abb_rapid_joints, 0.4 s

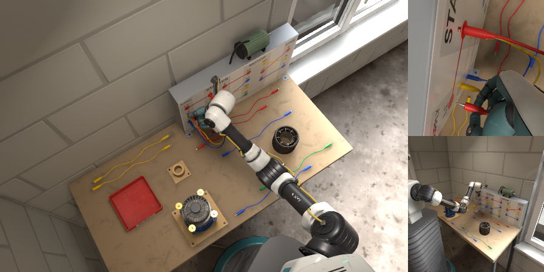R joints 42 23 84 32 -100 141, 628 -357 217, 74 50 -44, -26 -40 -88, 1, tips 17 34 106, 19 55 108, 7 45 63, -11 43 56, -22 42 51. Torso joints 422. Base. Camera 215 75 1418, 25 -30 -92, -84 -54 -5
MoveAbsJ [42.0,23.2,84.0,31.9,-100.1,140.5], vmax, fine, tool0;
g_MoveTo 0.6;
Set_thumb [17.0,34.4,106.3];
Set_index [18.6,55.2,108.3];
Set_middle [6.5,44.9,62.8];
Set_ring [-10.6,42.6,55.9];
Set_little [-22.1,42.2,51.1];
Set_torso [422.3];
Set_base [0.0,0.0,0.0];

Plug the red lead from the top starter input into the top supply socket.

MoveAbsJ [44.1,22.4,80.4,30.8,-99.6,140.0], vmax, fine, tool0;
g_MoveTo 0.0;
Set_thumb [18.2,41.1,103.6];
Set_index [19.7,48.1,105.0];
Set_middle [6.5,45.0,62.8];
Set_ring [-10.8,42.9,55.7];
Set_little [-21.6,41.7,51.4];
Set_base [-0.1,-0.1,0.0];
